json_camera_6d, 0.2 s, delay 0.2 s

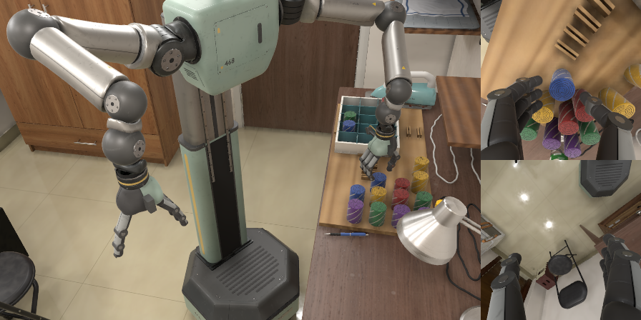R -196 154 953, 7 78 62, 76 -44 47, 126, tips 0 -75 145, 23 74 147, 0 74 147, -23 74 147. L 481 35 1533, 7 79 61, 96 -22 17, 60, tips 0 40 145, 23 -37 146, 0 -38 146, -23 -38 147. Base. Camera 1880, -7 -79 -61
{"right": {"position": [-0.196, 0.154, 0.953], "rotation": [-0.642, -0.438, 0.629, 0.764, -0.440, 0.472], "gripper": 0.126, "thumb": [0.000, -0.075, 0.145], "index": [0.023, 0.074, 0.147], "middle": [0.000, 0.074, 0.147], "ring": [-0.023, 0.074, 0.147]}, "left": {"position": [0.481, 0.035, 1.533], "rotation": [-0.272, -0.576, 0.771, 0.960, -0.224, 0.171], "gripper": 0.060, "thumb": [0.000, 0.040, 0.145], "index": [0.023, -0.037, 0.146], "middle": [0.000, -0.038, 0.146], "ring": [-0.023, -0.038, 0.147]}, "base": [0.000, 0.000, 0.000]}

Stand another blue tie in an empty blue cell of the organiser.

{"right": {"position": [-0.197, 0.153, 0.953], "rotation": [-0.641, -0.437, 0.630, 0.764, -0.440, 0.472], "gripper": 0.126, "thumb": [0.000, -0.075, 0.145], "index": [0.023, 0.074, 0.147], "middle": [0.000, 0.074, 0.147], "ring": [-0.023, 0.074, 0.147]}, "left": {"position": [0.482, 0.036, 1.529], "rotation": [-0.271, -0.573, 0.773, 0.960, -0.223, 0.171], "gripper": 0.060, "thumb": [0.000, 0.040, 0.145], "index": [0.023, -0.038, 0.146], "middle": [0.000, -0.038, 0.146], "ring": [-0.023, -0.038, 0.147]}, "base": [0.000, 0.000, 0.000]}
